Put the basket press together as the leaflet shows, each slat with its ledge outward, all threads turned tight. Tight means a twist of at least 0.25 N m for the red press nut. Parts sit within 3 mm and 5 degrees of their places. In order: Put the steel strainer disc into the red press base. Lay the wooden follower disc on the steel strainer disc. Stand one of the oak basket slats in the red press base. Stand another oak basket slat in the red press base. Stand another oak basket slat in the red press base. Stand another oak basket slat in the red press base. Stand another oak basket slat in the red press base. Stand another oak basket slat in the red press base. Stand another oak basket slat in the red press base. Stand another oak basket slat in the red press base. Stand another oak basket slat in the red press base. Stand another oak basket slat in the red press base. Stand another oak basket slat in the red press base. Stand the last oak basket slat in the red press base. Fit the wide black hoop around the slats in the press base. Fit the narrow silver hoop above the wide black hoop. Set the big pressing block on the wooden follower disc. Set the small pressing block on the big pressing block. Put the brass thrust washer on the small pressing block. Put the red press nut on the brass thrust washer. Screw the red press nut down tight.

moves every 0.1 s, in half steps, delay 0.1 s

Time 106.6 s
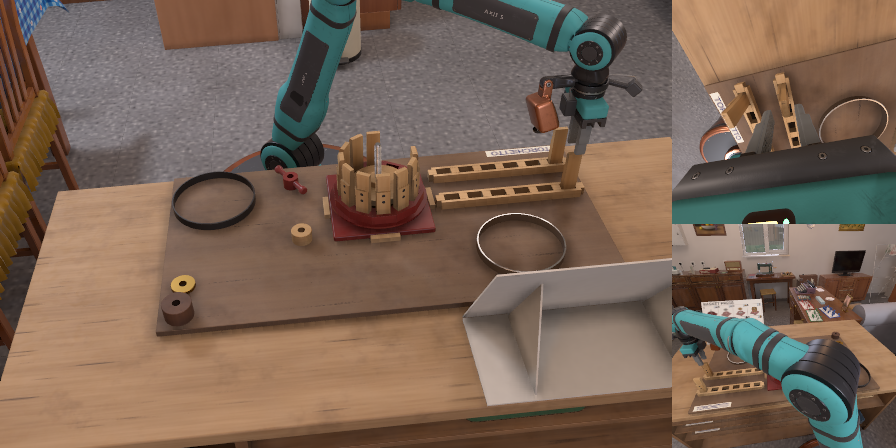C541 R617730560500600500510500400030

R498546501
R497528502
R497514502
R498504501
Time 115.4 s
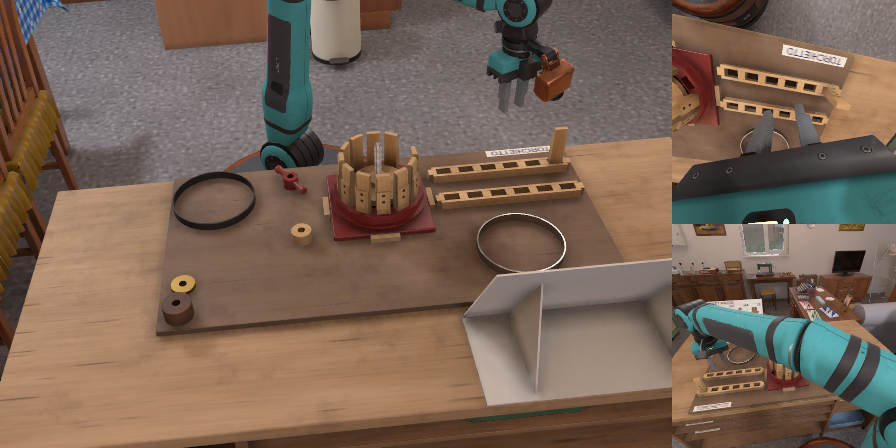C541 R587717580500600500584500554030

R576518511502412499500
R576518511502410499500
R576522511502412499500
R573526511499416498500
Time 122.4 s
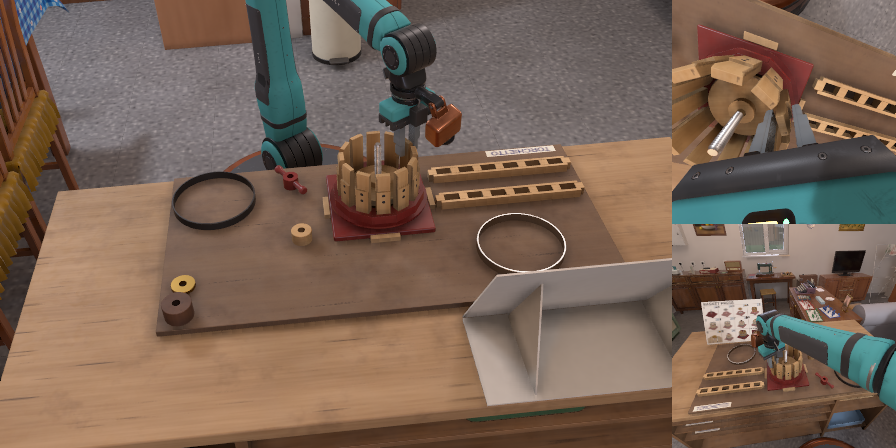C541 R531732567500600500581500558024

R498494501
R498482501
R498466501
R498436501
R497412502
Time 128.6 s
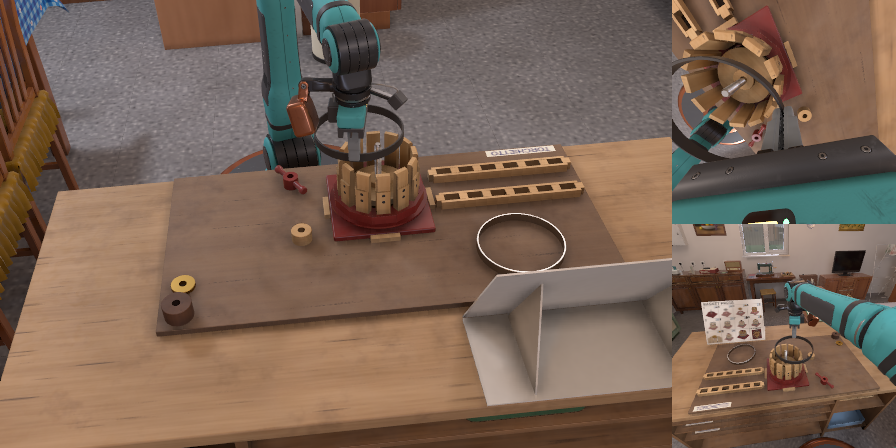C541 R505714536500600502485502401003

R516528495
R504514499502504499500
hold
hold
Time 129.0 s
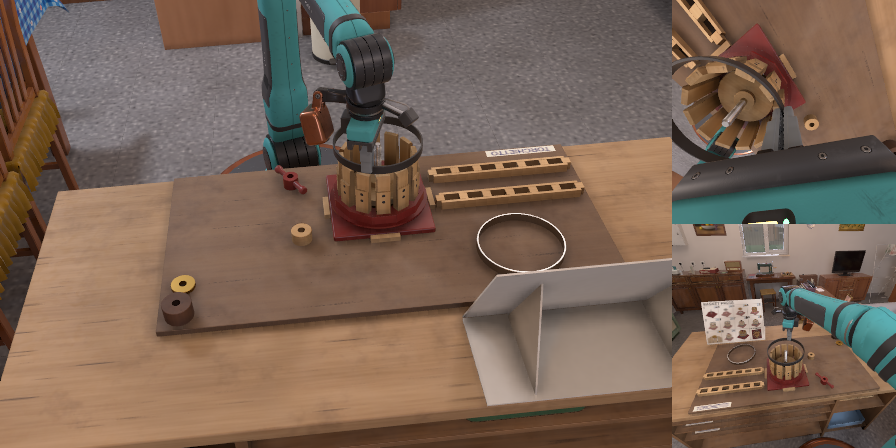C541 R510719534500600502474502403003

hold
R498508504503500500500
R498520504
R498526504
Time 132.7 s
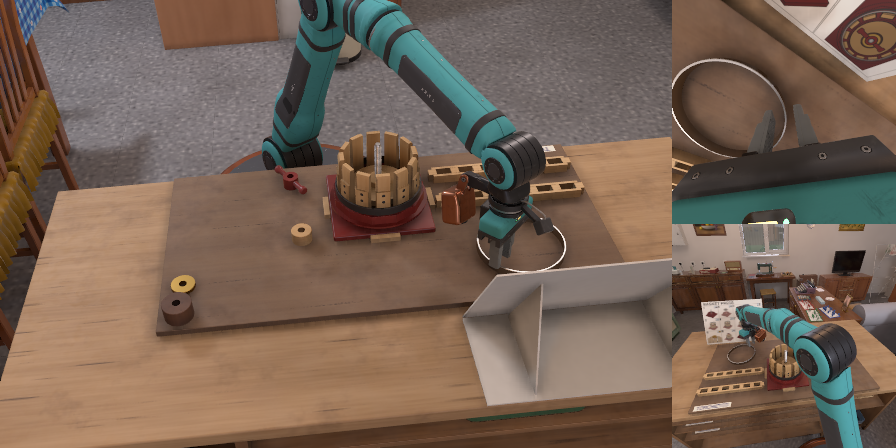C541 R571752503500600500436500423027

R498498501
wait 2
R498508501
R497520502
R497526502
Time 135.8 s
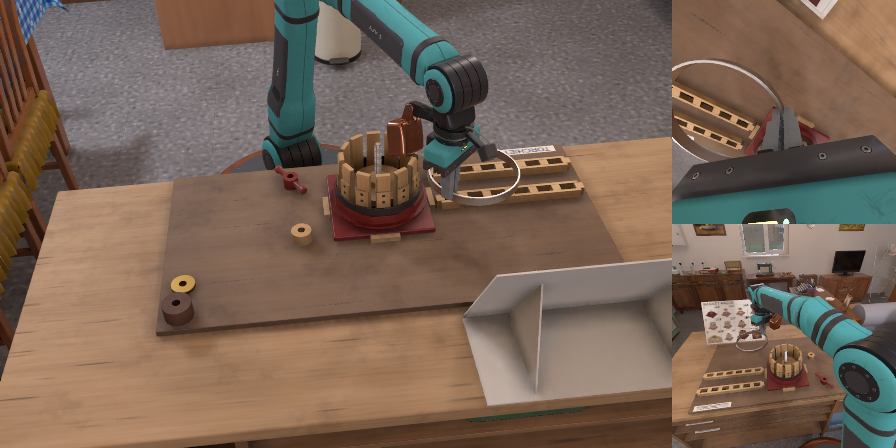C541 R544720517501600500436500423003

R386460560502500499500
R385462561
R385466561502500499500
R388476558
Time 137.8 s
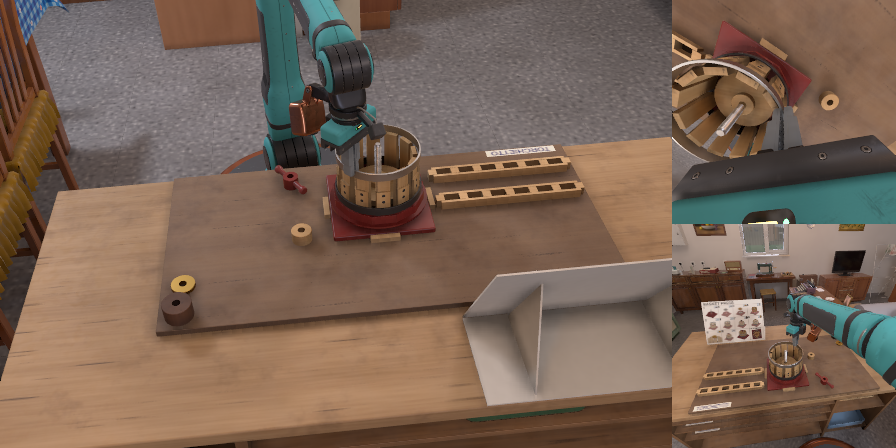C541 R502724540501600502436502423003

hold
hold
hold
R500498503500500500516
hold
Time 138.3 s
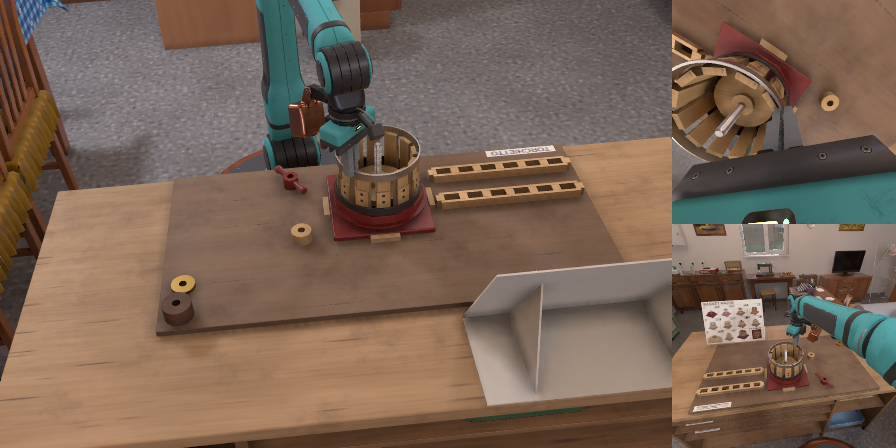C541 R502725540502600502436503423003

hold
hold
R496492501
R492480496
R479472486500502500540
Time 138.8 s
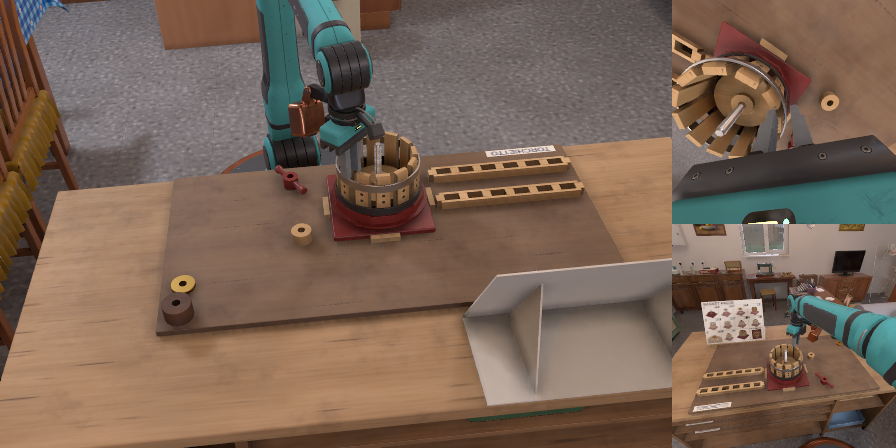C541 R501724540502600502436503423019

R459470471500502500540
R437482456498502501540
R415500442498502501525
R402516432
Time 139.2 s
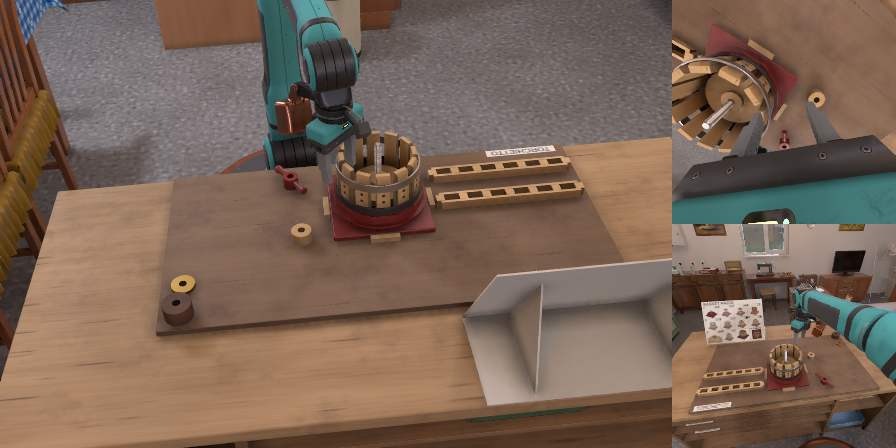C541 R494720534502600502435503424069

R396526427498504501500
R395530425
R395530425498504501500
R395530425
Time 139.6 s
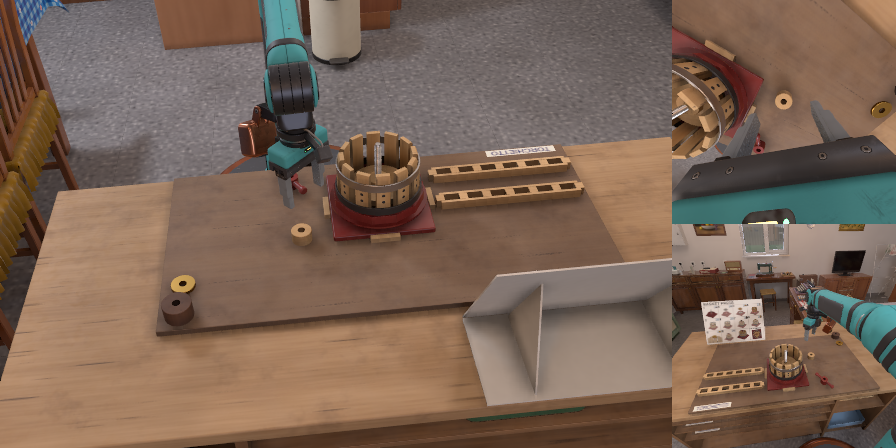C541 R477725522502600501434502425072

R395532425500504503500
R395532425
R395532425497504502500
R395530425497504502500
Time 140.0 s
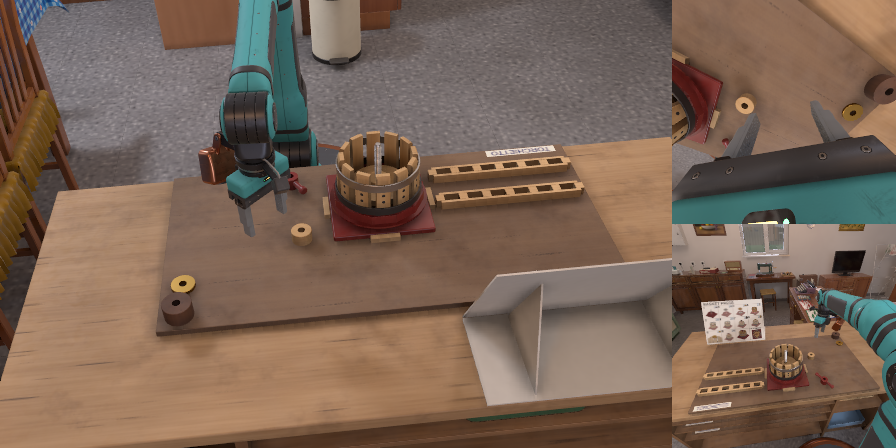C541 R459730509502600502432502426072

R395530425
R396532424500504503500
R396532424
R397534426498504501500
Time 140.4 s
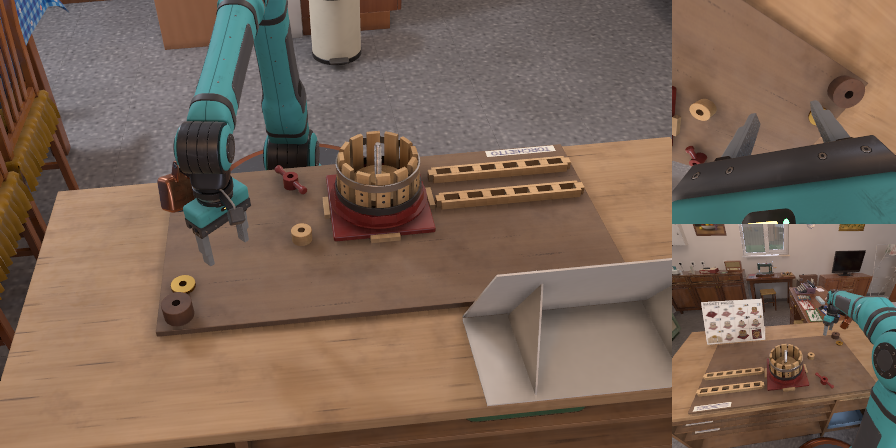C541 R441736496501600501431502428072

R401536430497504502500
R413538439
R429540449
R450536463
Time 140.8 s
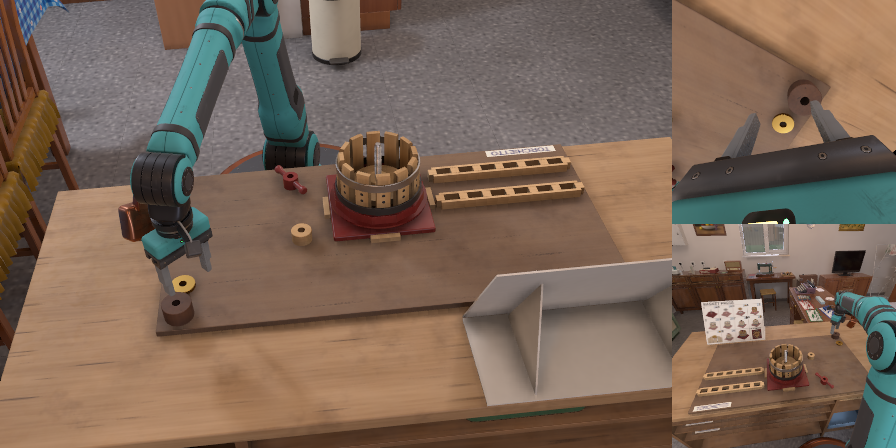C541 R425742485501600500430501429072

R471530477
R487518490
hold
hold
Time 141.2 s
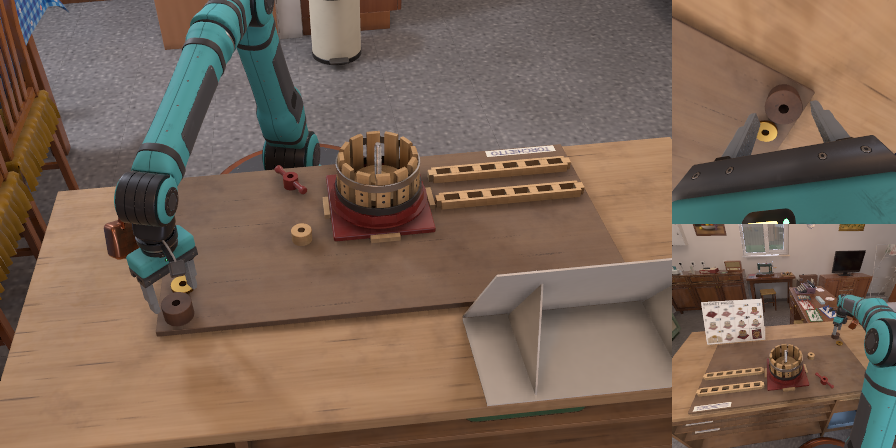C541 R420748481500600500430500429072

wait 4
R504496502
hold
hold
hold
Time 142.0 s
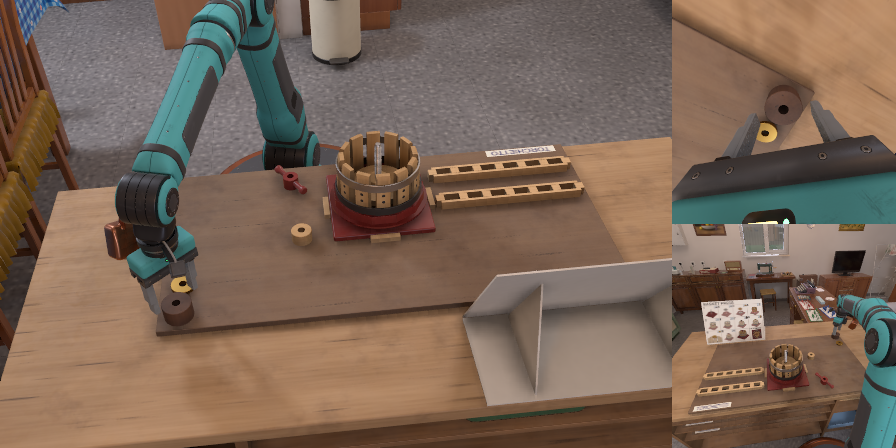C541 R420748481500600500430500429072

hold
R501514502
R501528502
R501536502
R501530504
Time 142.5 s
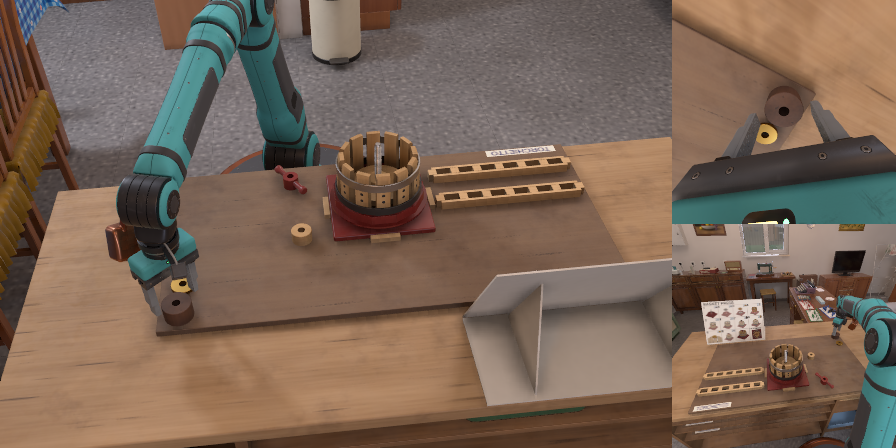C541 R420750480500600500430500429072

R501518504
R501508502
R501502502
hold
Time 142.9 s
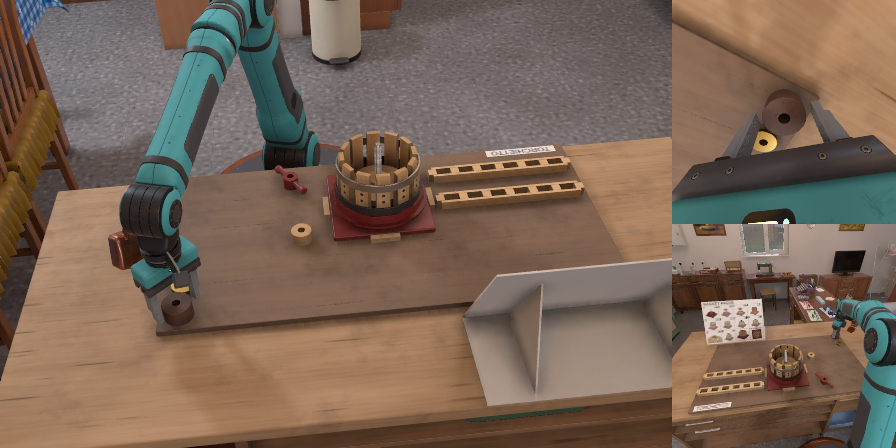C541 R420754481500600500430500429072

R501498502500502500473
hold
hold
hold
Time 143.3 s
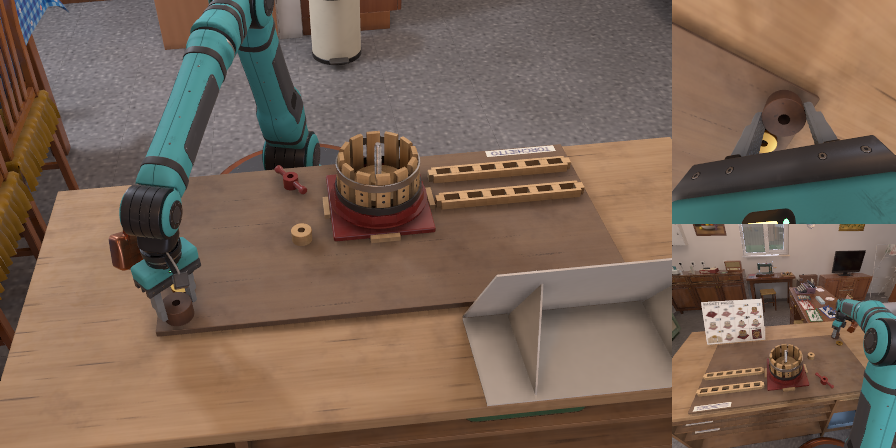C541 R420755481500600500429500430054

R502490503
R504474505
R512452511
R525430521
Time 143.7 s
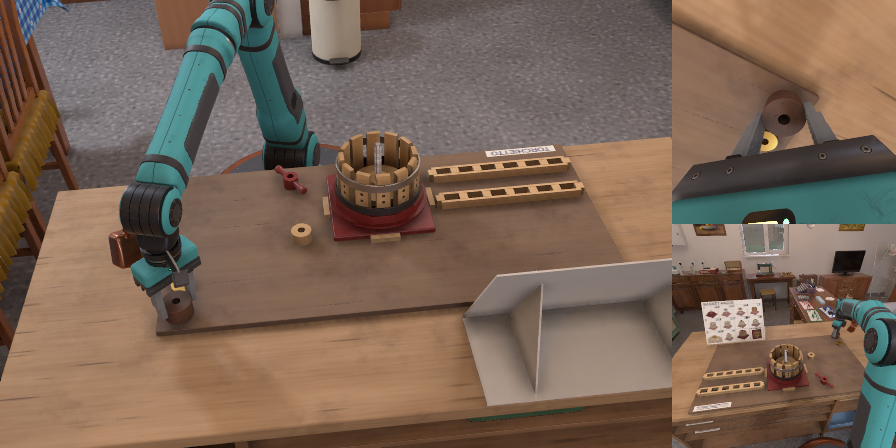C541 R420753481500600500429500430054

R544420536
R565420553
R584430566
R595440578
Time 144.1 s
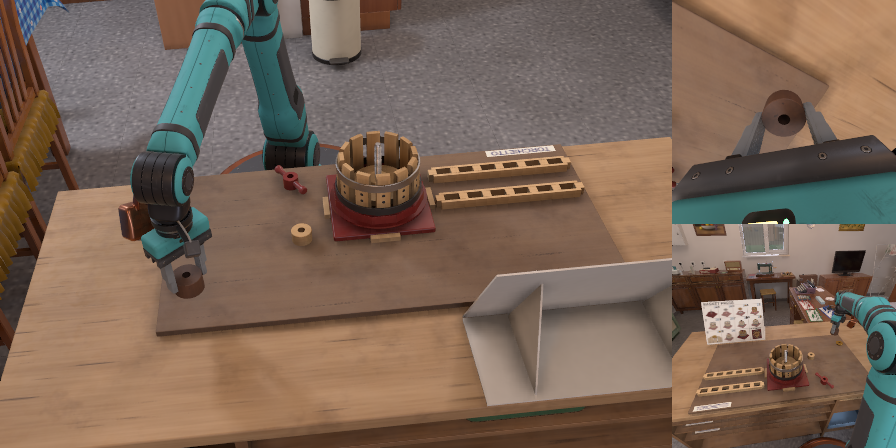C541 R428740487500600500429500430054

R600450581
R603454584
R603456584
R604456586
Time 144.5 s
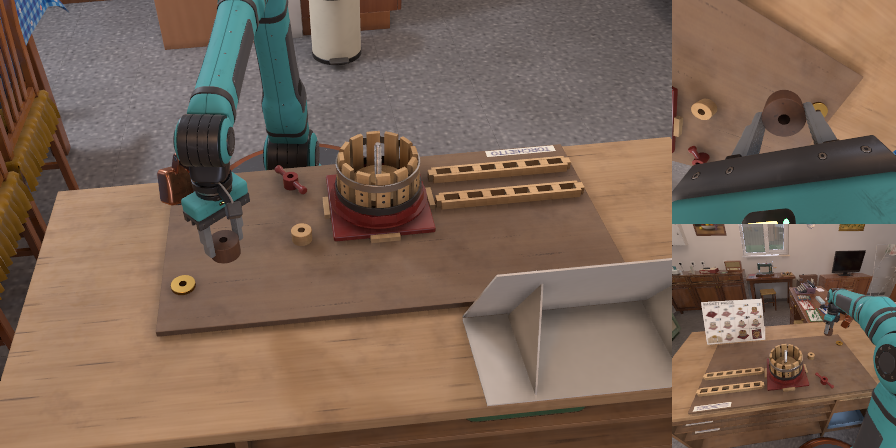C541 R445732500500600500429499430054

R604456586
R604456586
R603456584
R603456584
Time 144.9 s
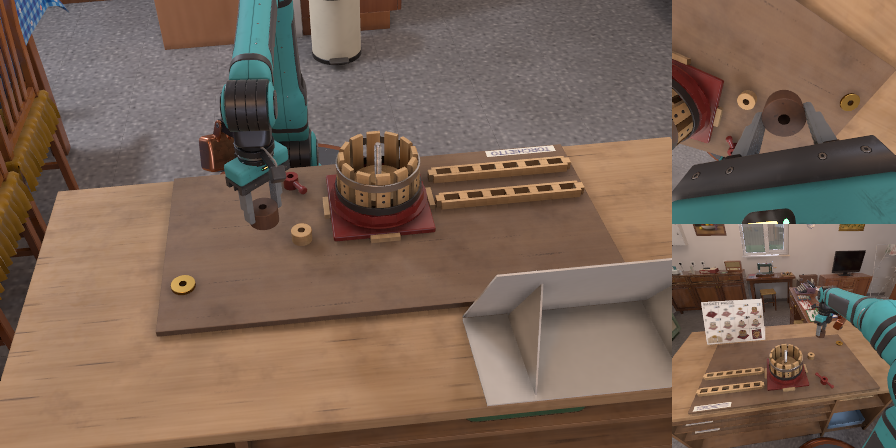C541 R463725514499600500429499430054

R603456584
R603456584
R603456584
R604456586
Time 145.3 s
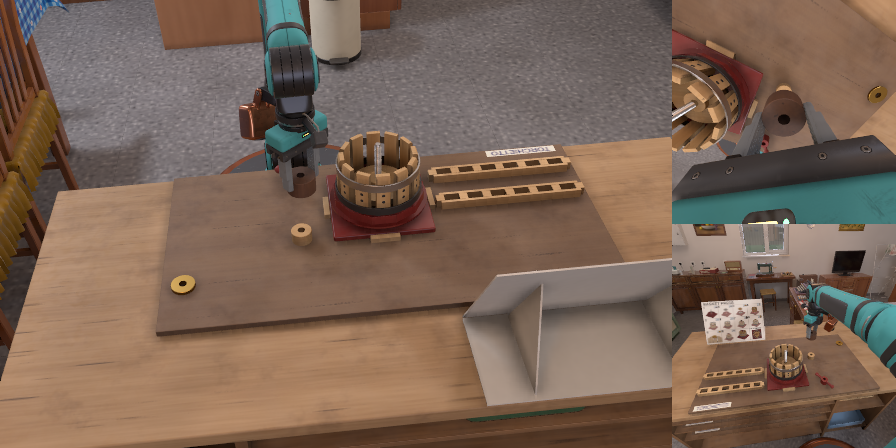C541 R480718528499600499429499430054

R604458586
R604458586
R602462583
R600472581
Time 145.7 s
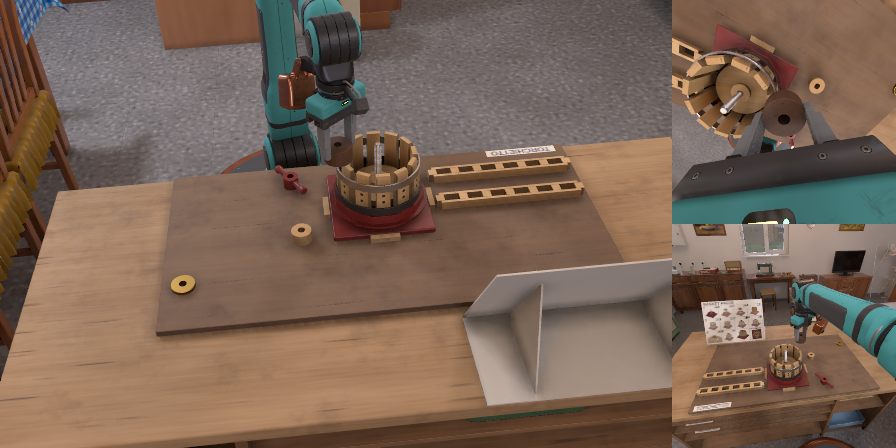C541 R498711542499600499429499430054

R590488574
R574504561
R552516543
R530522525
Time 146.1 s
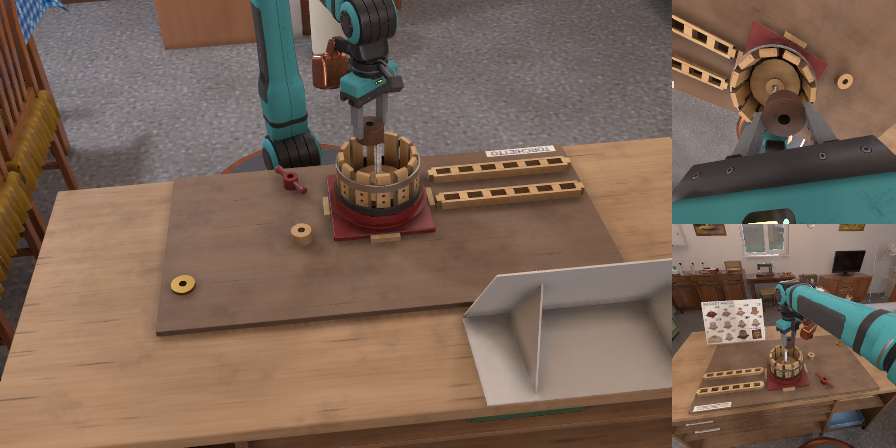C541 R513709554499600499429499430054

R514518512
hold
hold
hold
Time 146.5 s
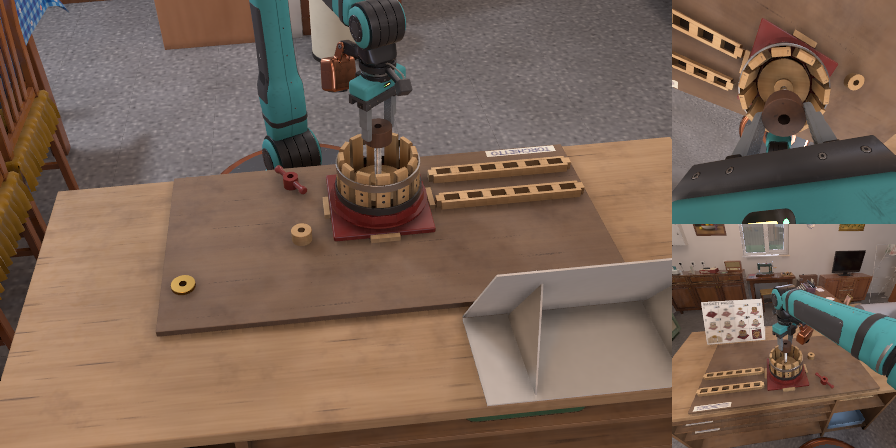C541 R516712556500600500429500430054

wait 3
R497498502
hold
R497498502
hold
hold
R498506501
R498516501
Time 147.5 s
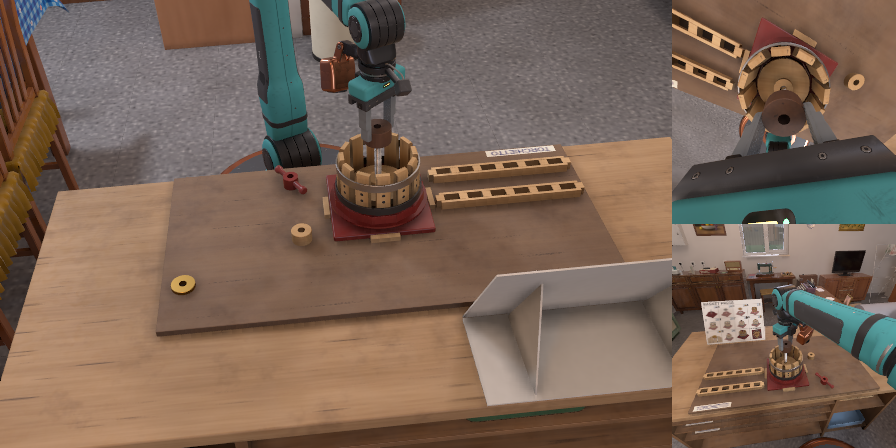C541 R515712556500600500429500430054

R498528501
R498538501
R500556503
R500574503
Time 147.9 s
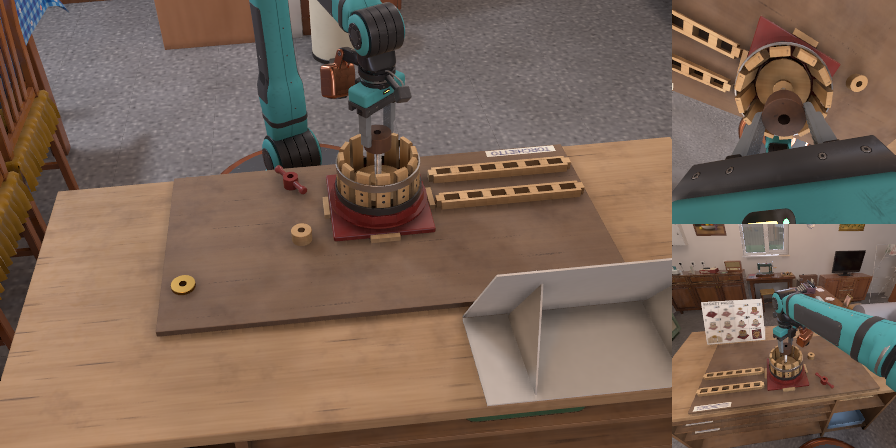C541 R515717556500600500429500430054

R498582501
R498578501
R498562501
R500544503
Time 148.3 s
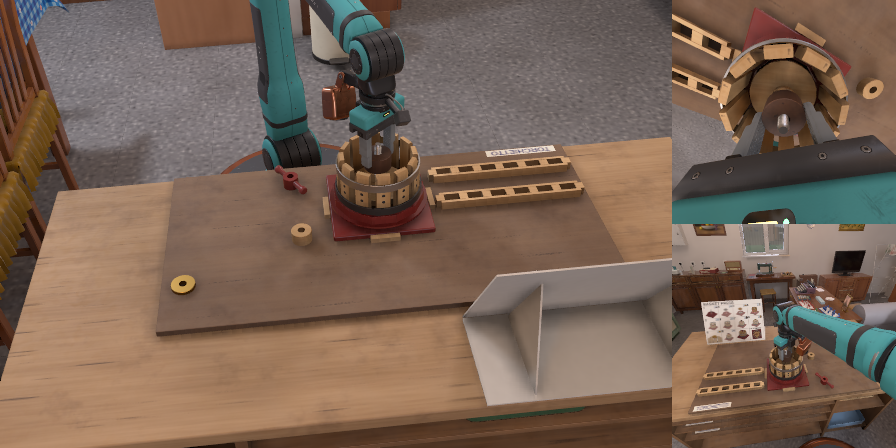C541 R515728556500600500429500430054

R500524503
hold
hold
hold
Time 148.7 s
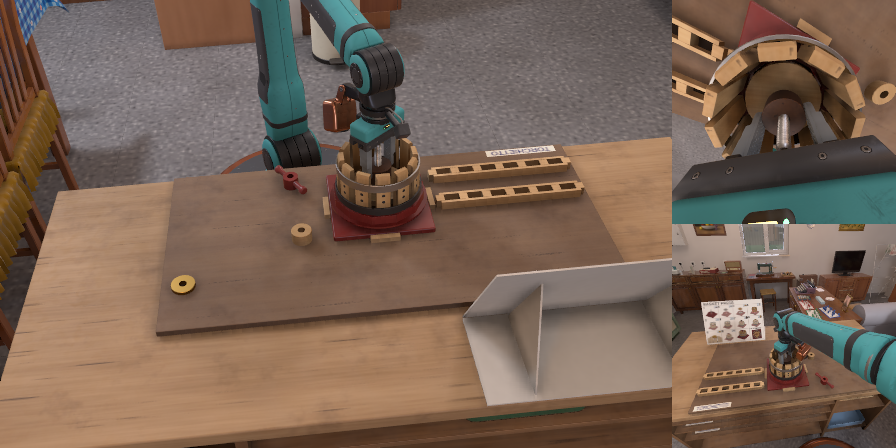C541 R515736556500600500429500430054

R498502501500498500516
hold
hold
hold
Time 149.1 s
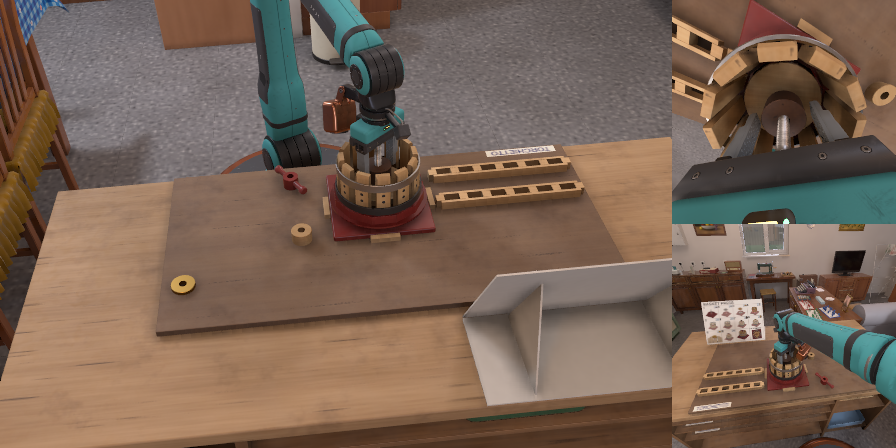C541 R515736556500600500430500429070

R500488503
R500474503
R498448501
R497420500
R488400494
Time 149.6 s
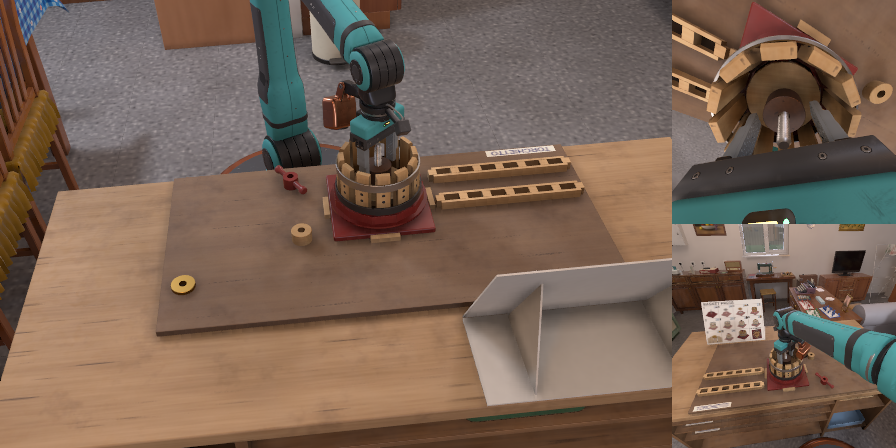C541 R515733556500600500430500429070

R473394486
R452410472500502500488
R430438456
R411478446
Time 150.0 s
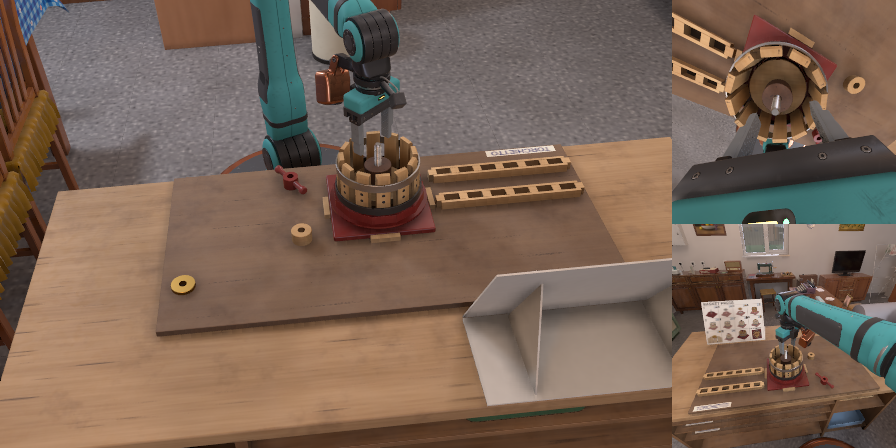C541 R512716553500600500429500429062

R399512437
R395538435
R394554434
R400566439
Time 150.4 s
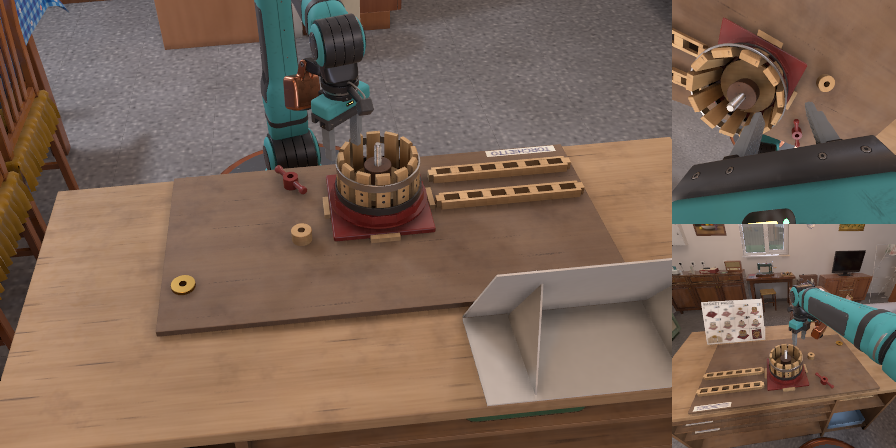C541 R496716543501600500429501430058

R410580444
R425594455
R443608466
R460610478
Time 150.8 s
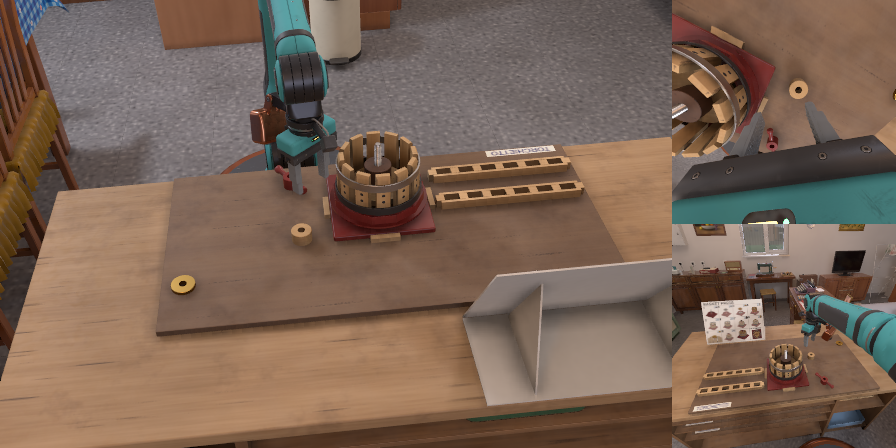C541 R482726534501600500429501430058

R476600489
R489578496
R496554501
R498532501
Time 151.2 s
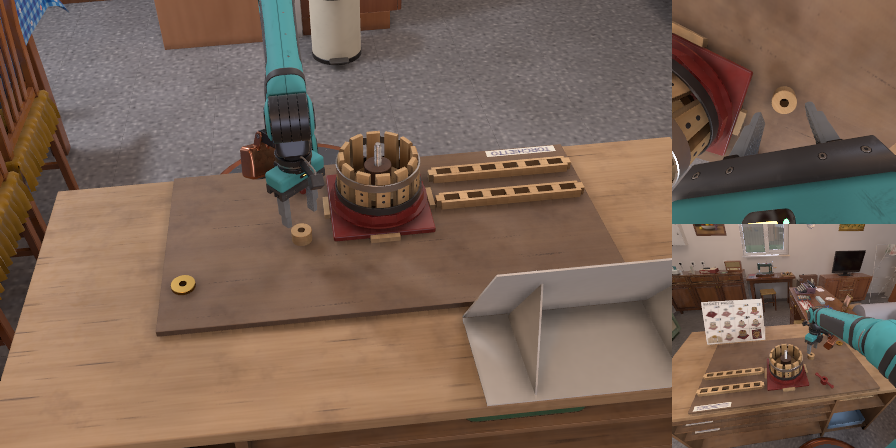C541 R475746530500600500429500430058

hold
hold
hold
hold
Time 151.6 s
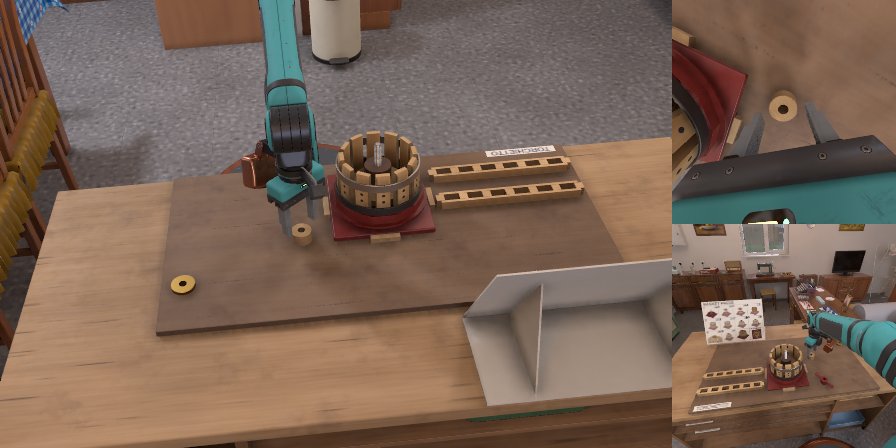C541 R475750530500600500429500430058

R500514503
R500530503
R500536503
R501530502
R501520502
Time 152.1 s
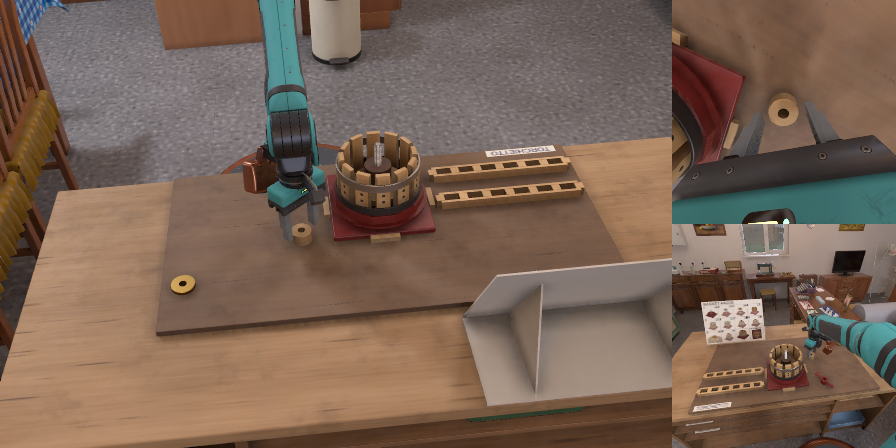C541 R475754530500600500429500430058

hold
R498504501
hold
R498498501500500500473
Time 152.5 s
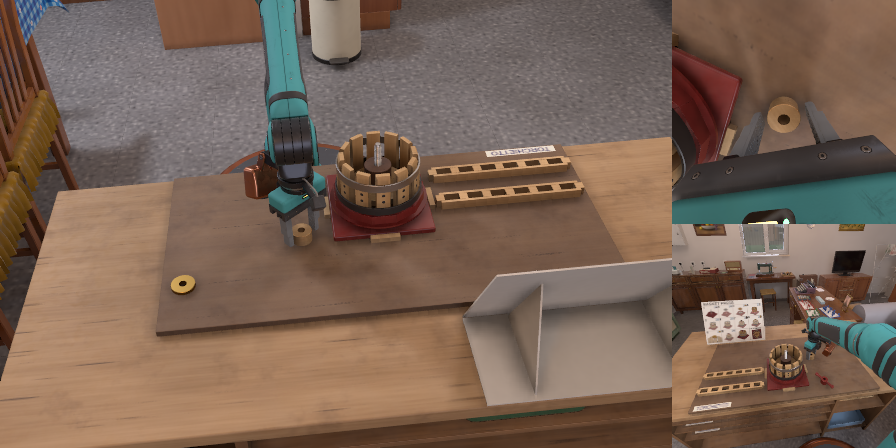C541 R475757530500600500429500430058

hold
hold
hold
R500490503
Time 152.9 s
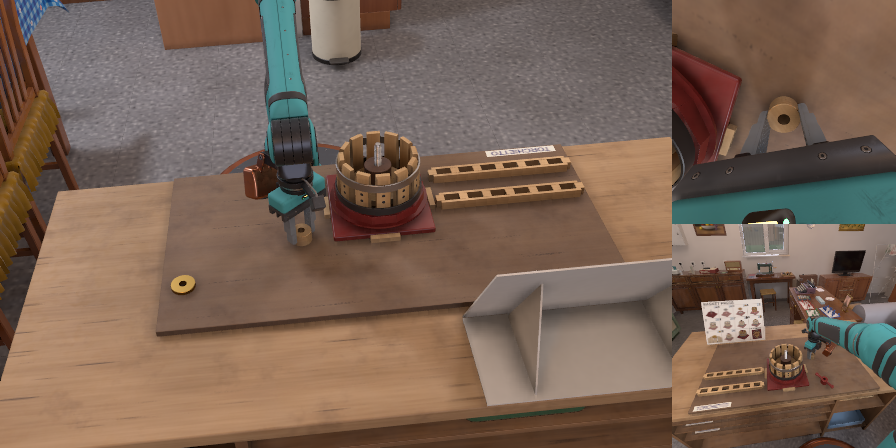C541 R475757530500600500429500430039

R500476503500500500491
R500450503
R501422502
R502396503
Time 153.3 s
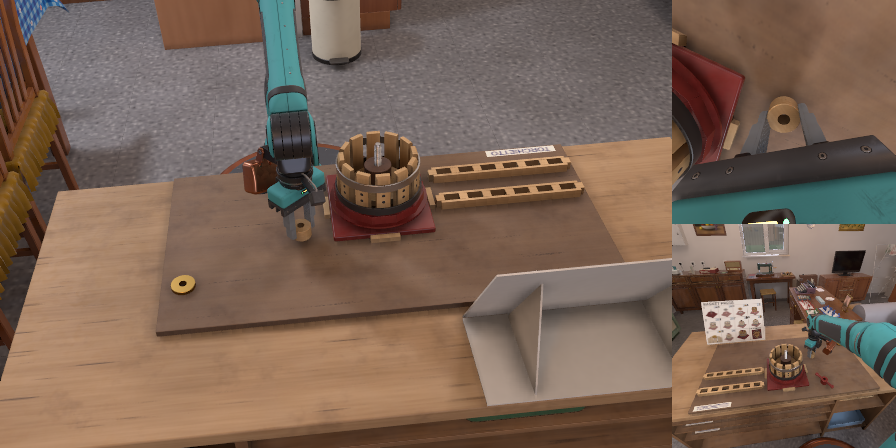C541 R475752530500600500429500430039

R508376507
R520372515
R537378527
R557392539
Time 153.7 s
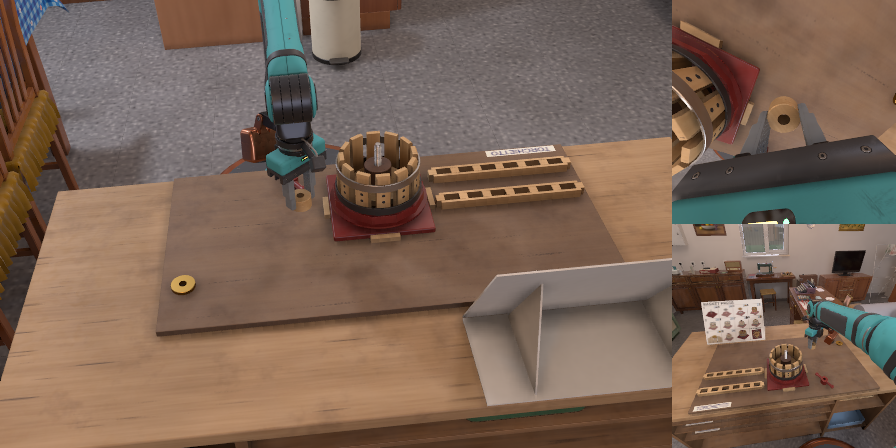C541 R477732532500600500429500430039

R577412551
R593432562
R603446569
R607458573
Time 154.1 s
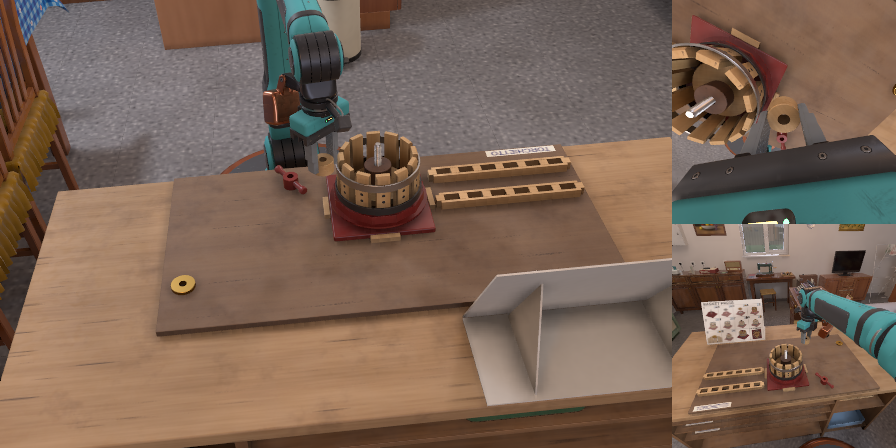C541 R490718540499600500429499430039

R609470572
R599482567
R586494557
R563504544
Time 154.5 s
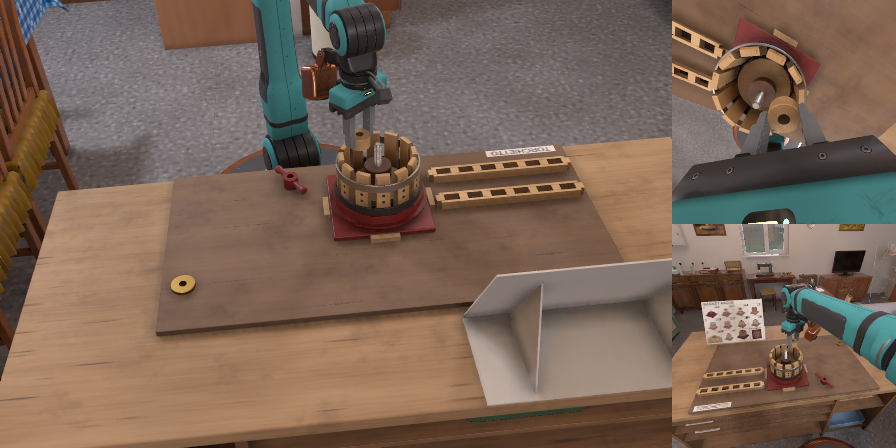C541 R508713551499600500429499430039

R541510529
R521510517
hold
hold
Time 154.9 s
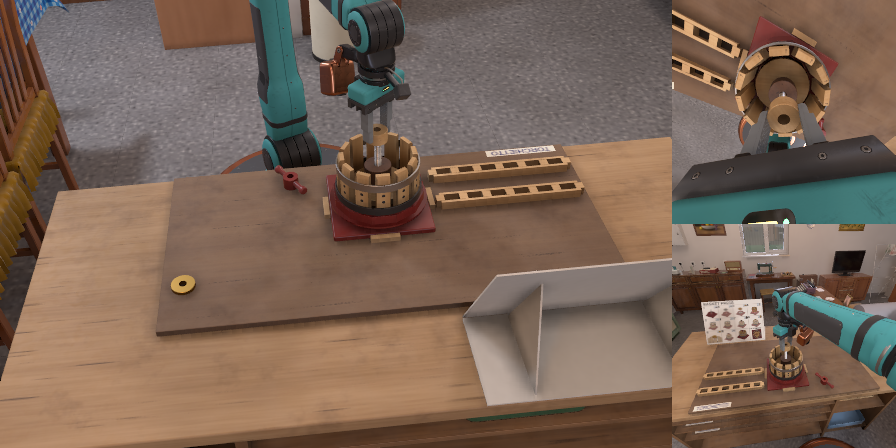C541 R515714556500600500429500430039

hold
hold
R498508501
R498516501
R498528501
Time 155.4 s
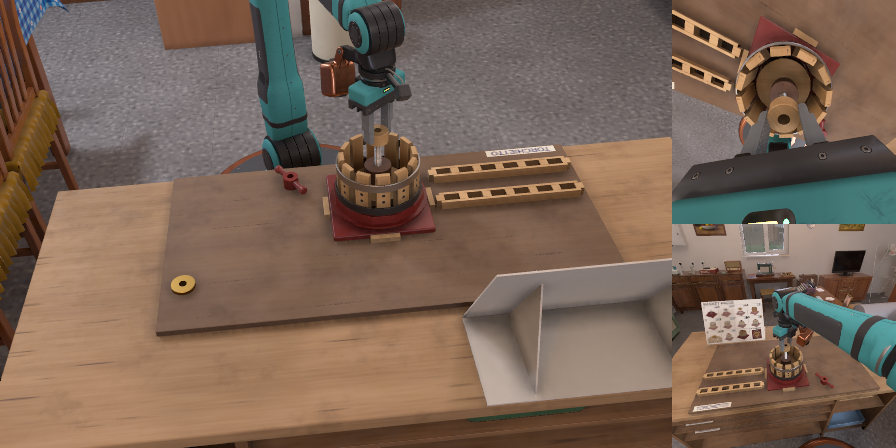C541 R515715556500600500429500430039

R498536504
R498550504
R500560503
R498556501
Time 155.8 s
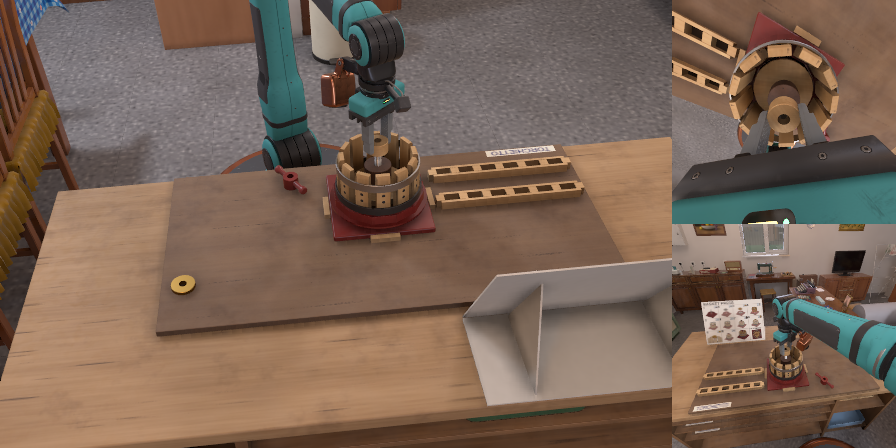C541 R515722556500600500429500430039

R498542501
R498524501
hold
hold
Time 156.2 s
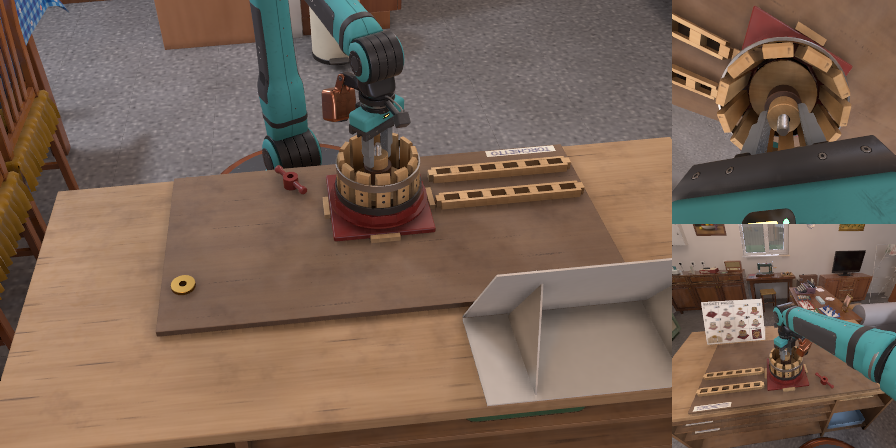C541 R515729556500600500429500430039

hold
R500502503500498500517
hold
hold
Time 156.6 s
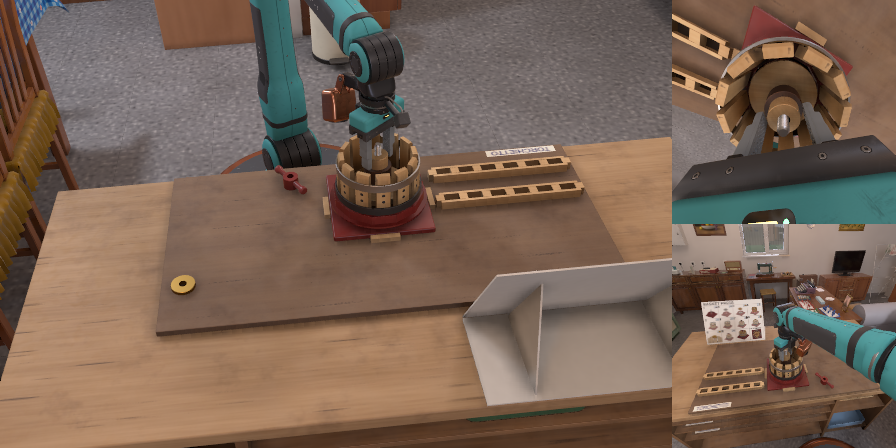C541 R515730556500600500429500429056

hold
R498488501
R498476501
R498452501
R498424501
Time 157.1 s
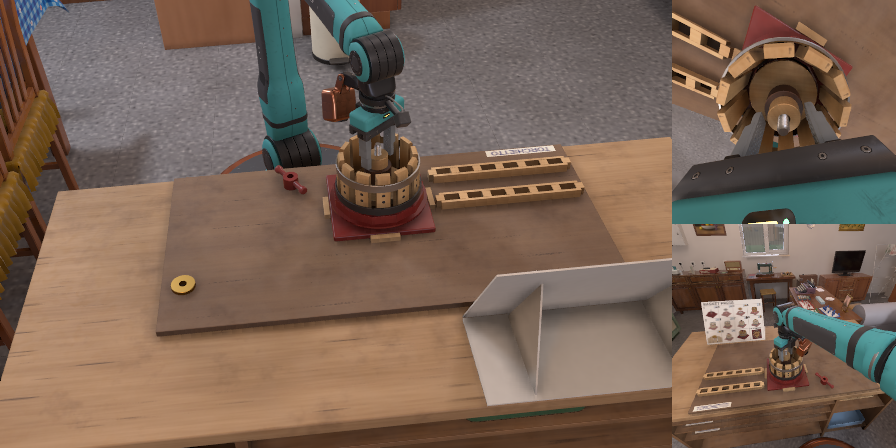C541 R515729556500600500430500429056

R490402497
R477392490
R456406476500502500508
R433434461
